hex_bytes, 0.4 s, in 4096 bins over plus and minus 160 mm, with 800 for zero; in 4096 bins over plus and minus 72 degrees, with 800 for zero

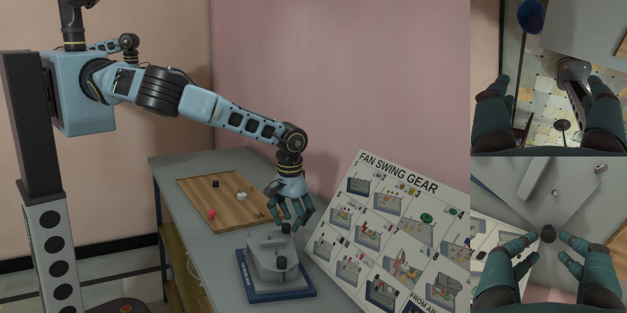R 134 459 870, 6 100 6, -72 0 70, 30, tips 19 -23 131, 19 23 131, -19 23 131, -19 -23 131. L -429 258 1628, 0 100 0, 57 0 -82, 112, tips 19 66 131, 19 -66 131, -19 -66 131, -19 66 131. Base. Camera 555, 0 31 95, 100 1 0

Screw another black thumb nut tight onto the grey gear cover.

800800800800800800E1180288380A8007827FF8007BF803800881801800800800800800800000800800800800800800800800800800800800800800800
